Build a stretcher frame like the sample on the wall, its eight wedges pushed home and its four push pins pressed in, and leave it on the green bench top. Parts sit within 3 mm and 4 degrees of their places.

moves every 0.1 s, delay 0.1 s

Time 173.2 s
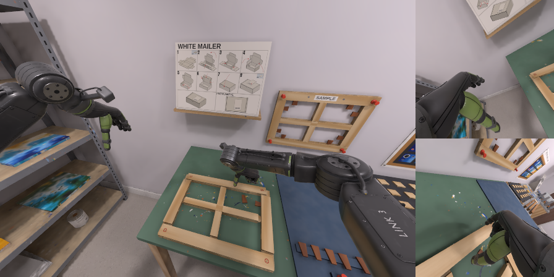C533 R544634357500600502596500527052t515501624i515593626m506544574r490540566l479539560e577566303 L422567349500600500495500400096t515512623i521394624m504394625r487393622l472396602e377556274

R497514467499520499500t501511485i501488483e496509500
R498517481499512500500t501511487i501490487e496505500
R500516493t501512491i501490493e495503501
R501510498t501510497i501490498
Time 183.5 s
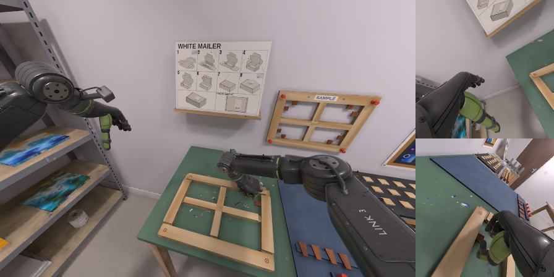C533 R548643350505600505598497478011t517528607i517566607m506544574r490541564l478539558e570568304 L422567349500600500495500400096t515512623i521394624m504394625r487393622l472396602e377556274

R501498499
Rr500499501
R501499499
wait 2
R501489499t500498499i500502500e499491501
R503480497500498500500
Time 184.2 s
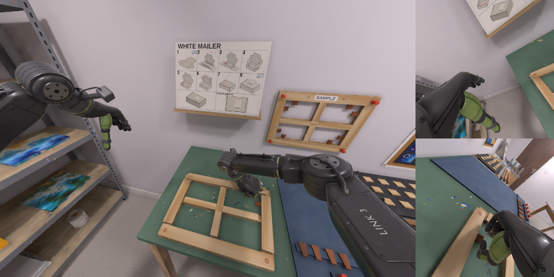C533 R548642350505600505598497478011t517528607i517566607m506544574r490540566l478539559e570567304 L422567349500600500495500400096t515512623i521394624m504394625r487393622l472396602e377556274

R512481491500489500500t500498500
R521488485499479501500
R528493481499474501500
R529496479500472501500
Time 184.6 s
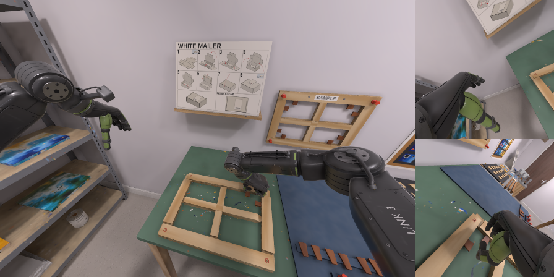C533 R554635346503600505600497500014t517526607i517568608m506544574r490540566l478539559e579560302 L423567349500600500495500400096t515512623i521394624m504394625r487393622l472396602e378556274

R529499478500471501500e544485477
R528499478499471500500e542486474
R527499479499471500500
R527499479499471500500e546503462
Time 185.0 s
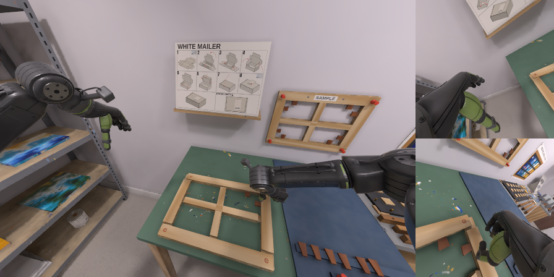C533 R565635337501600505590497543015t517526607i517568608m506544574r490540566l478539559e599554292 L422567349500600500495500400096t515512623i521394624m504394625r487393622l472396602e377556274

R527499479499472501500e547507455
R528499479499473501500e545510448
R527499480500473500500e540511444
R526500480500473500500e534513440
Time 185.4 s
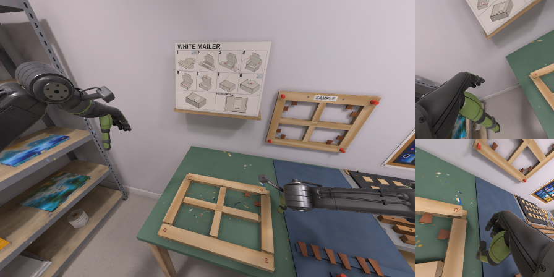C533 R577635328498600503565499576015t517526607i517568608m506544574r490540566l478539559e618555273 L422567350500600500495500400096t515512623i521394624m504394625r487393622l472396602e377556274

R525499481500474500500e528511439
R524499482500475500500e520511441
R522499484500477499500
R520499485499480499500
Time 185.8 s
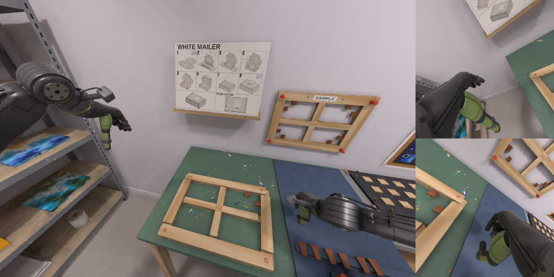C533 R587635320498600502531498595015t517526607i517568608m506544574r490540566l478539559e630560247 L422567350500600500495500400096t515512623i521394624m504394625r487393622l472396602e377556275

R517498487499482500500
R516499487499483500500
R515500488500484500500
R514499489500485500500
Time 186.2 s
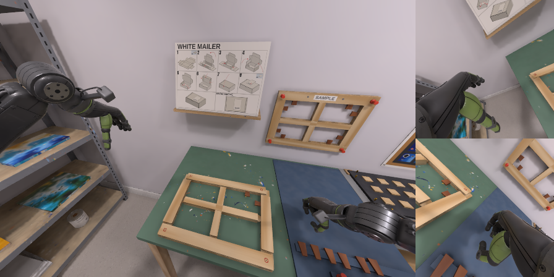C533 R594635315498600501505499600015t517526607i517568608m506544574r490540566l478539559e633563230 L422567350500600500495500400096t515512623i521394624m504394625r487393622l472396602e377556275

R513499490500486500500
R512499490500487500500
R511499491500488499500
R510499492500489499500
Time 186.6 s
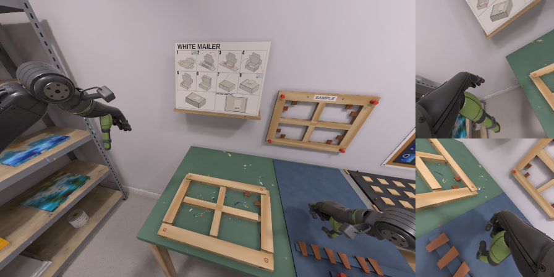C533 R600635311498600500485499599015t517526607i517568608m506544574r490540566l478539559e633564220 L422567350500600500495500400096t515512623i521394624m504394625r487393622l472396602e377556275

R509499492500489500500
R509499492500489500500
R510499492500489500500
R510499491500488499500
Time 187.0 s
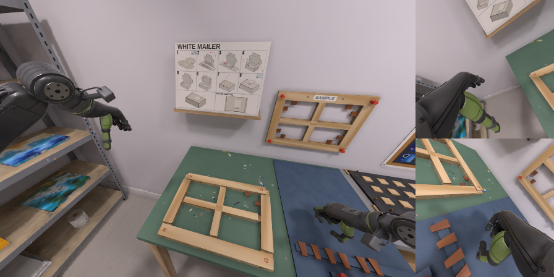C533 R604635308498600500469499595015t517526607i517568608m506544574r490540566l478539559e632564216 L422567350500600500495500400096t515512623i521394624m504394625r487393622l472396602e377556275

R511499490500487499500
R512499489500486500500
R513499490500486500500
R513499490500486499500
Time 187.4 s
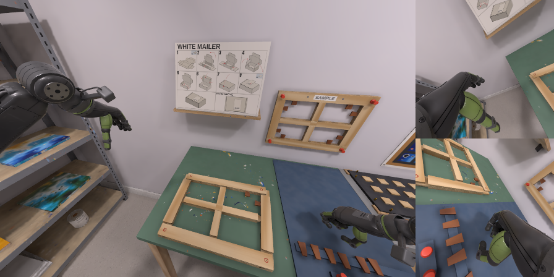C533 R610635303499600500451500587015t517526607i517568608m506544574r490540566l478539559e631565213 L422567350500600500495500400096t515512623i521394624m504394625r487393622l472396602e377556275

R515499488500483499500
R517499486500481500500
R519499485500479500500
R521499484500477500500
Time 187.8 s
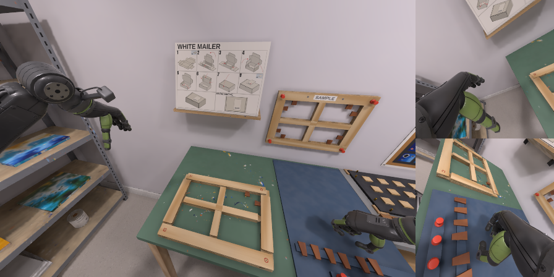C533 R617635298499600500430500572015t517526607i517568608m506544574r490540566l478539559e631565212 L422567350500600500495500400096t515512623i521394624m504394625r487393622l472396602e377556275

R523499482500475499500e501502508
R524500481501474499500e501502508
R523503482501475500500
R520507485500478500500
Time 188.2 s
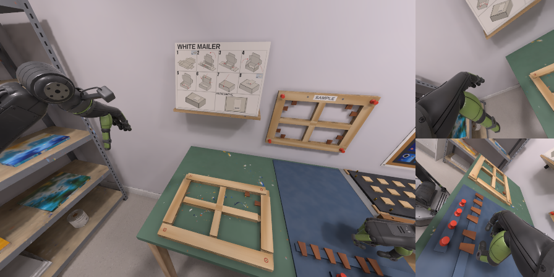C533 R627636291500600501409500542015t517526607i517568608m506544574r490540566l478539559e632566214 L422567350500600500495500400096t515512623i521394624m504394625r487393622l472396602e377556275

R512513490500486499500
R503515496
R499510499
hold
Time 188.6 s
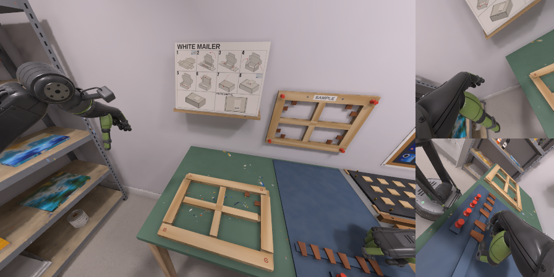C533 R631641287501600501403500526015t517526607i517568608m506544574r490540566l478539559e632565220 L422567350500600500495500400096t515512623i521394624m504394625r487393622l472396602e377556275

hold
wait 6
R498499500
hold
hold
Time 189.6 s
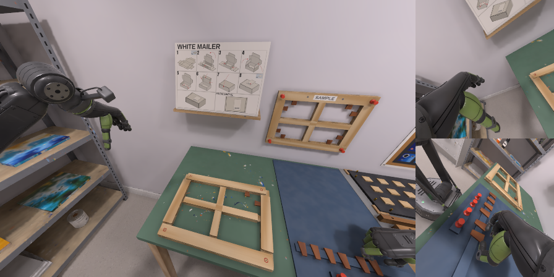C533 R631642287501600501403501526015t517526607i517568608m506544574r490540566l478539559e632565220 L422567350500600500495500400096t515512623i521394624m504394625r487393622l472396602e377556275

hold
R503501496500500501500
R508505493500500503500
R509506492501500503500
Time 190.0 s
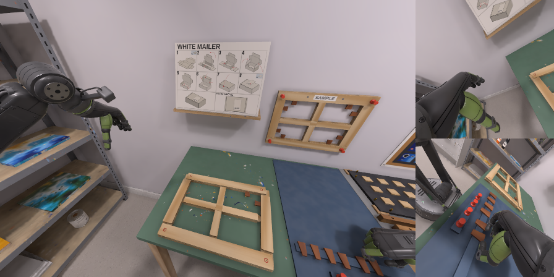C533 R632642286500600501403499526015t517526607i517568608m506544574r490540566l478539559e632565220 L422567350500600500495500400096t515512623i521394624m504394625r487393622l472396602e377556275

R508506493501500502500
R505505495
R501504497500500501500
R501502498
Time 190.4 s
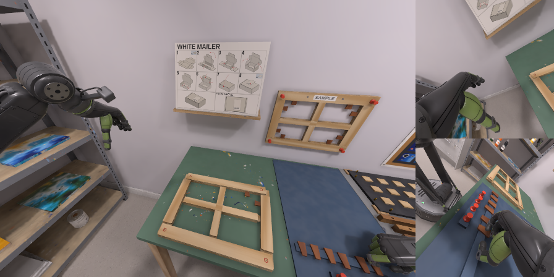C533 R635645284497600502403496526015t517526607i517568608m506544574r490540566l478539559e632564222 L422567350500600500495500400096t515512623i521394624m504394625r487393622l472396602e377556275

R504500498
R505499498
R505499498
R505499498
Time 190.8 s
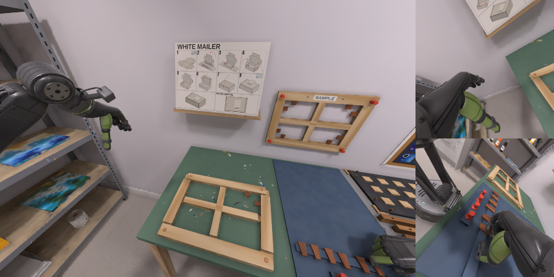C533 R636646284496600502404496526014t517526607i517568607m506544574r490540566l478539559e633564223 L422567350500600500495500400096t515512623i521394624m504394625r487393622l472396602e377556275

R505499498
R502496499
R498492501500500499500i499500501
R494491503500500498500
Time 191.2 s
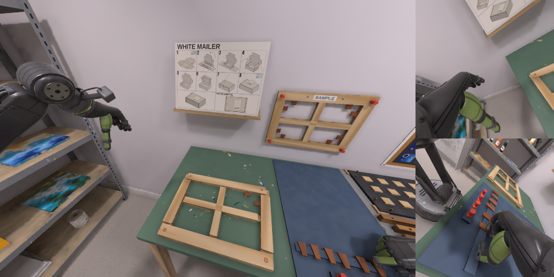C533 R638645283496600502404496526015t517526607i517568607m506544574r490540566l478539559e632564223 L422567350500600500495500400096t515512623i521394624m504394625r487393622l472396602e377556275

R490492505499500497500
R489493507
R490494506500500498500
R493496503500500498500
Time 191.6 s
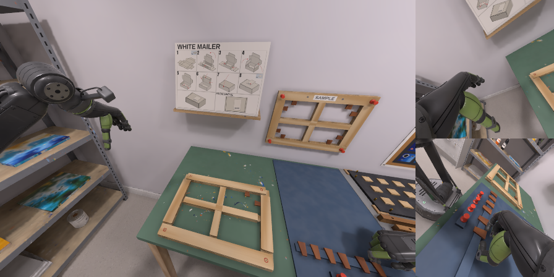C533 R635642286499600501403499526015t517526607i517568608m506544574r490540566l478539559e632564221 L422567350500600500495500400096t515512623i521394624m504394625r487393622l472396602e377556275

hold
Ri500500499
hold
hold
R499501500500499502500
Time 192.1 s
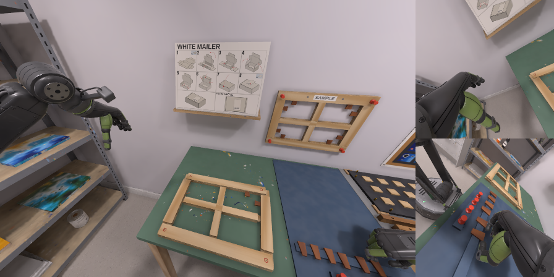C533 R634642286501600501403501526015t517526607i517568608m506544574r490540566l478539559e632564221 L422567350500600500495500400096t515512623i521394624m504394625r487393622l472396602e377556275

R498503500501497503500
R498504499501497504500
R499504499501497504500
R498504500501497503500
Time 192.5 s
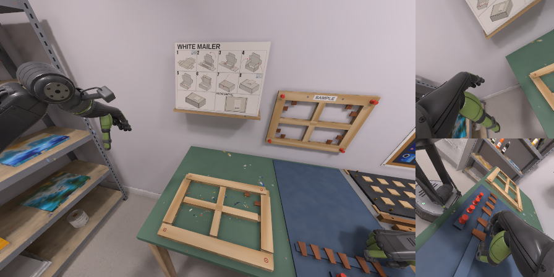C533 R633643286496600502403496523015t517526607i517568607m506544574r490540566l478539559e633564223 L422567350500600500495500400096t515512623i521394624m504394625r487393622l472396602e377556275

R498505499501498503500
R499505499
R499504499
hold
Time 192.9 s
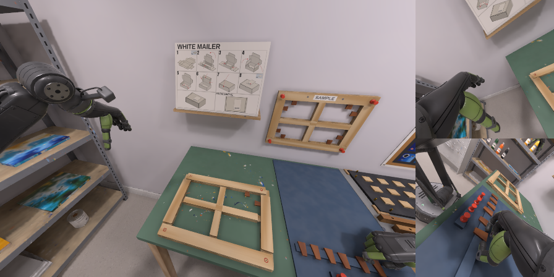C533 R633646287492600502402492520015t517526607i517568607m506544574r490540566l478539559e633564227 L422567350500600500495500400096t515512623i521394624m504394625r487393622l472396602e377556275

R499500499
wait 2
Rt500505500i500495501
hold
Ri501495500
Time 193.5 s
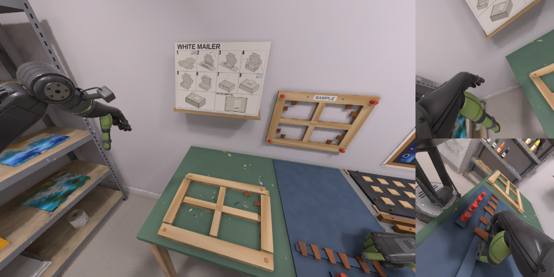C533 R632647286493600502402492520014t517527607i517567608m506544574r490540566l478539559e633564227 L422567350500600500495500400096t515512623i521394624m504394625r487393622l472396602e377556275

Rt500502500i501494500
Rt500498499i500498499
Rt500501498i500495497m500500499r500500498l500500499
Rt501506497i501494496m500500497r500500497l501500497
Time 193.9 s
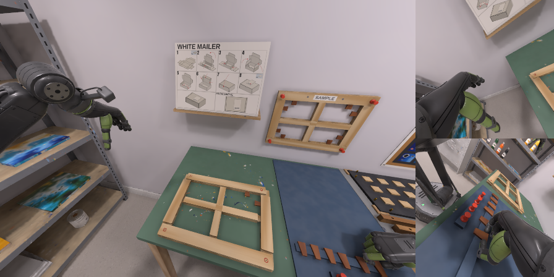C533 R632646286493600502402492520009t517529607i518562609m506544574r490540566l478539559e633564227 L422567350500600500495500400096t515512623i521394624m504394625r487393622l472396602e377556275

Rt501507497i501494497
Rt501508497i502492497m500500497r500500497l501501497
Rm500500497r500500497
Rm500500497l500501498
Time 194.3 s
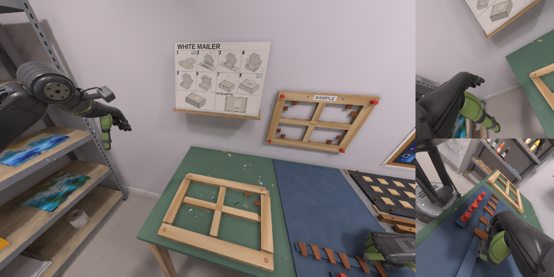C533 R632647286493600502402492520008t518530607i518563608m506544571r490540563l479539556e633564227 L422567350500600500495500400096t515512623i521394624m504394625r487393622l472396602e377556275

Ri501491496m500500497r500500497l500500498
hold
Rt500508496m500500497r500501497l500501498
hold
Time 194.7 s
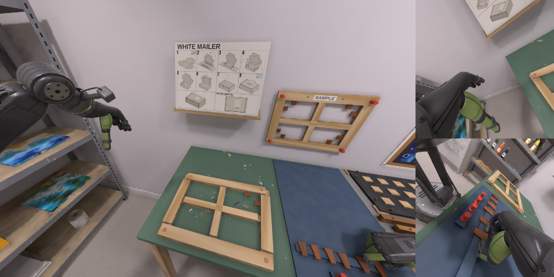C533 R632646286493600502402492520008t518530607i518562608m506544567r490540560l479540554e633564227 L422567350500600500495500400096t515512623i521394624m504394625r487393622l472396602e377556275

R499497499m500500497r500501498l500501498
R500488499
R498478500
R490473501m500501499r500501499l500501499
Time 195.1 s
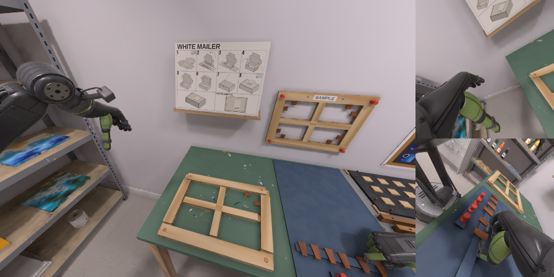C533 R632645286493600503402492520008t518530607i518562609m506544564r490541557l478541551e633564226 L422567350500600500495500400096t515512623i521394624m504394625r487393622l472396602e377556275

R479474504
R464484507499500499500
R451494510r500501499
R446498511500501500500
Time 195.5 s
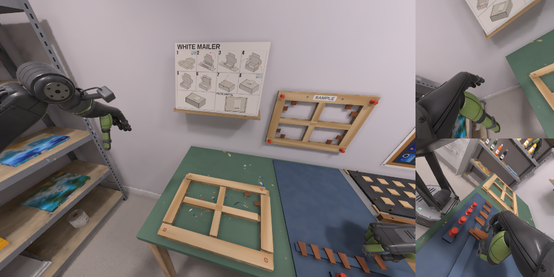C533 R624635289493600502402493520009t518530607i518562609m506545563r490542557l478542551e632564220 L422567350500600500495500400096t515512623i521394624m504394625r487393622l472396602e377556275

R445499511500502500500
R445499510
R445499510500501500500
R445499511500501499500
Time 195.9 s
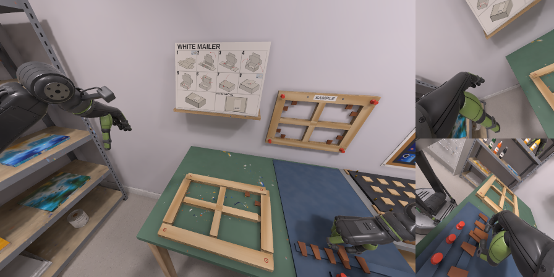C533 R600635294494600501403494522009t518530607i518562609m506545563r490542556l478542550e633563222 L422567350500600500495500400096t515512623i521394624m504394625r487393622l472396602e377556275

R445499511
R446499511500501500500
R446499510
R446499510500501500500
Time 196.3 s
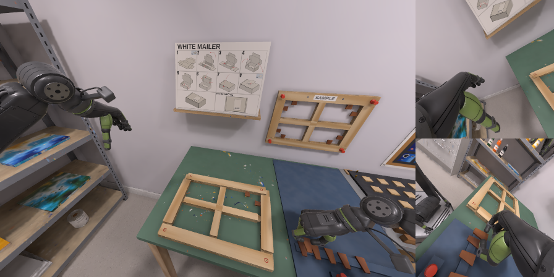C533 R577635299496600501403495523009t518530607i518562609m506545563r490542556l478542550e633562233 L422567350500600500495500400096t515512623i521394624m504394625r487393622l472396602e377556275

R446499510500502500500
R446499511
R447499510500501500500e483494551
R450502509500501499500e479493550
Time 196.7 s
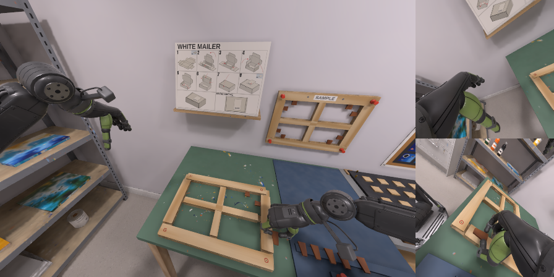C533 R553635304496600500403496525009t518530607i518562609m506545563r490542556l478542550e629562252 L422567350500600500495500400096t515512623i521394624m504394625r487393622l472396602e377556275

R456505509e477497545
R472513505500501500500e482503531
R488518501
R498520499
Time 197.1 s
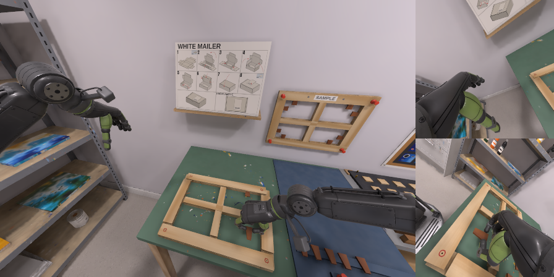C533 R535638308497600500403497525009t518530607i518562609m506545563r490542556l478542550e620560271 L422567350500600500495500400096t515512623i521394624m504394625r487393622l472396602e377556274

R501516499
R501509499
R501503499
hold
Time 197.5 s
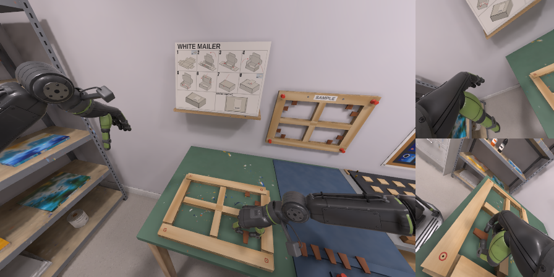C533 R534645308497600500403497526009t518530607i518562609m506545563r490542556l478542550e618564273 L422567350500600500495500400096t515512623i521394624m504394625r487393622l472396602e377556275

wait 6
R501499499
hold
hold
hold
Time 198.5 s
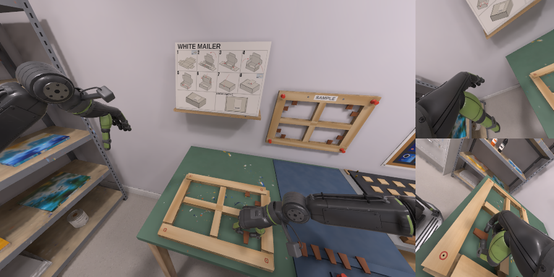C533 R535645308497600500403497526009t518530607i518562609m506545563r490542556l478542550e619564273 L422567350500600500495500400096t515512623i521394624m504394625r487393622l472396602e377556275

R501500499500500501500
R501501499500500502500
R501502498500500502500
R500502498501499502500
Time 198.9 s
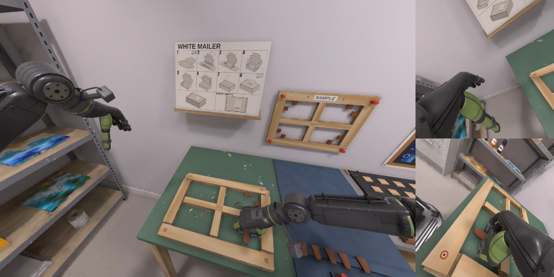C533 R535646308495600500404495526009t518530607i518562609m506545563r490542556l478542550e619564272 L422567350500600500495500400096t515512623i521394624m504394625r487393622l472396602e377556275

R500501498501499502500
R501501498500499502500
R501503497
R500504496500500501500
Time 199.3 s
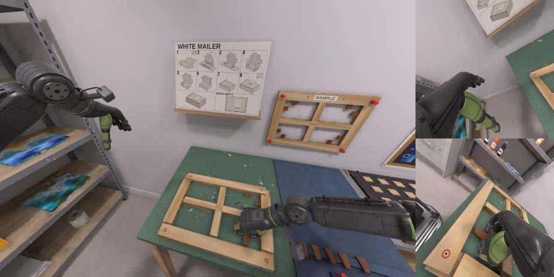C533 R535647308492600500403493524009t518530607i518562609m506545563r490542556l478542550e620566271 L422567350500600500495500400096t515512623i521394624m504394625r487393622l472396602e377556275

R499502496
R499500496
R500500496
R500500497
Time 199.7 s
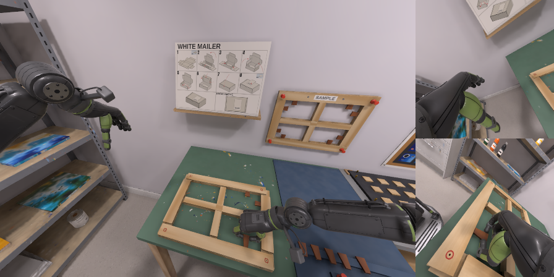C533 R534648306492600500403492524009t518530607i518562609m506545563r490542556l478542550e620566271 L422567350500600500495500400096t515512623i521394624m504394625r487393622l472396602e377556275

R500500497
R499500497
hold
R500499497
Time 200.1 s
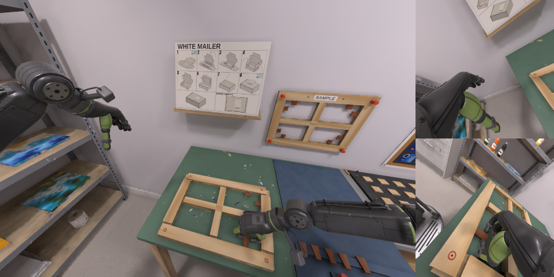C533 R534649305492600501403492524009t518530607i518562609m506545563r490542556l478542550e620567271 L422567350500600500495500400096t515512623i521394624m504394625r487393622l472396602e377556275

R500499496
hold
R500499498
hold
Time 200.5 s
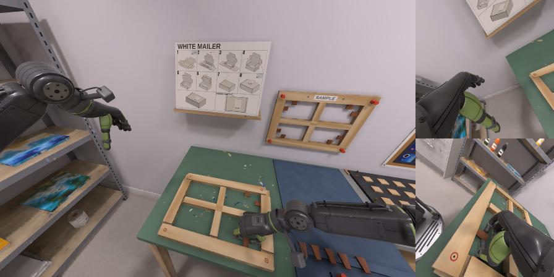C533 R534649305492600500403492524009t518530607i518562609m506545563r490542556l478542550e620567270 L422567350500600500495500400096t515512623i521394624m504394625r487393622l472396602e377556275

hold
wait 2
R499500498501500500500
R498500496
R498499494
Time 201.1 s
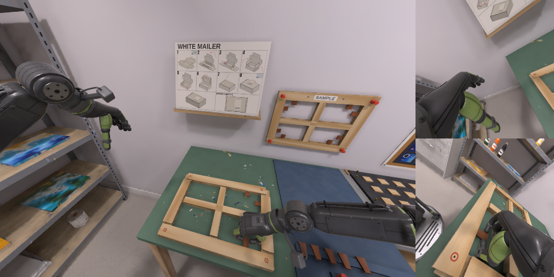C533 R534649304492600501403492525009t518530607i518562609m506545563r490542556l478542550e620567270 L422567350500600500495500400096t515512623i521394624m504394625r487393622l472396602e377556275

R499499494
R500499495
R499499495
hold
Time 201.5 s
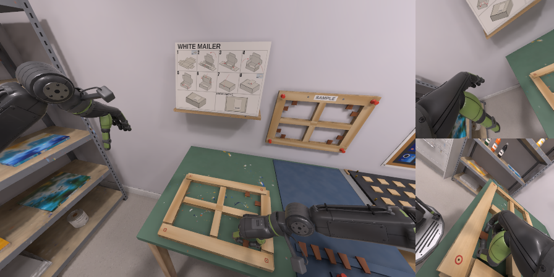C533 R533649302492600501403492524009t518530607i518563609m506545563r490542556l478542550e620567270 L422567350500600500495500400096t515512623i521394624m504394625r487393622l472396602e377556275

hold
hold
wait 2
Rt500504498i500496498
Rt501500500i500499500
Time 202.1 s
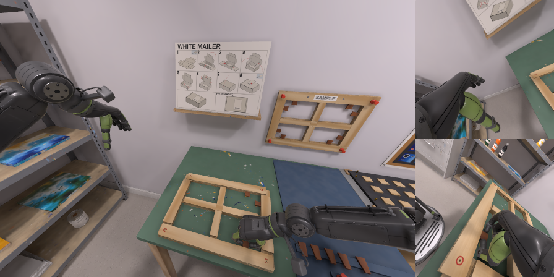C533 R533649302492600501403492524009t518530607i518563609m506545563r490542556l478542550e620567270 L422567350500600500495500400096t515512623i521394624m504394625r487393622l472396602e377556275

Rt500498500i500502500
Rt500497500i500503500
hold
Rt499500500i500502500m500499504r500500503l501498503
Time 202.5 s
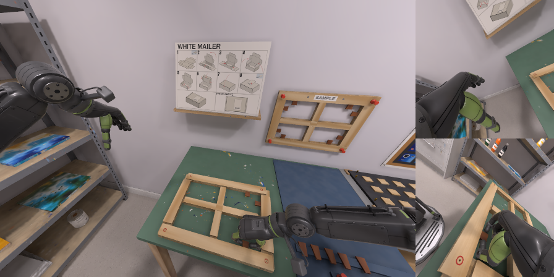C533 R533649302492600501403492524012t518528607i518565609m506545563r490542556l478542550e620567270 L422567350500600500495500400096t515512623i521394624m504394625r487393622l472396602e377556275

Rm500498507r500499504l500499503
Rm500498508r500498507l501498506
R501496499i500500499m500500506l500499503
R501491499m500501504r500500504e502492499
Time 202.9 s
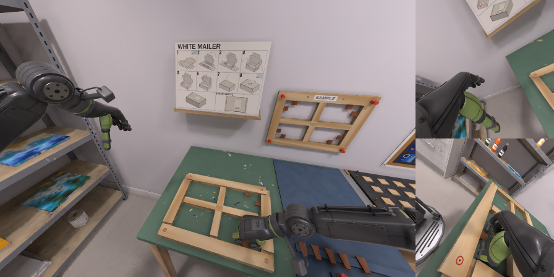C533 R533649302492600501403492524011t517528607i518566609m506543571r490541561l478540555e620567270 L422567350500600500495500400096t515512623i521394624m504394625r487393622l472396602e377556275

R500487499r500500502l500500502
R500487499m500500502r500500502
R500491499
R500495499r500500502l500500502
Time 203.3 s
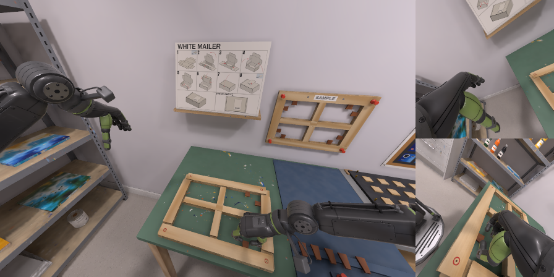C533 R533644302492600501403492524011t517528607i518566608m506543574r490541565l478540557e621564269 L422567350500600500495500400096t515512623i521394624m504394625r487393622l472396602e377556275

hold
hold
R501488499t500498500i499502500l501499501
R505479499
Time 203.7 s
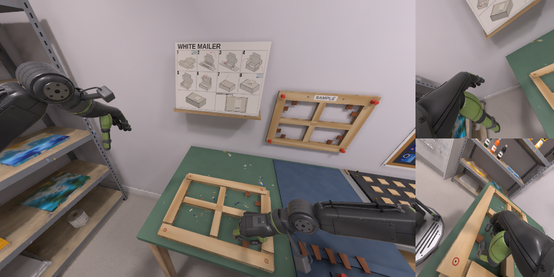C533 R533643302492600501403492524011t517528607i518566608m506543574r490541566l478540559e621564269 L422567350500600500495500400096t515512623i521394624m504394625r487393622l472396602e377556275

R519479497
R535486494500500499500
R547492492
R553497491500500499500
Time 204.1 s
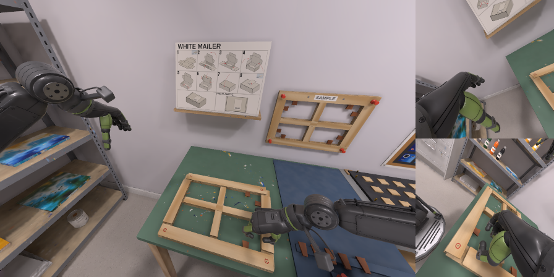C533 R543635300493600502403492525014t517526607i517568608m506543574r490541566l479539560e627561259 L422567350500600500495500400096t515512623i521394624m504394625r487393622l472396602e377556275

R555500491500500498500
R554500492
R553500492500500498500
R553499492
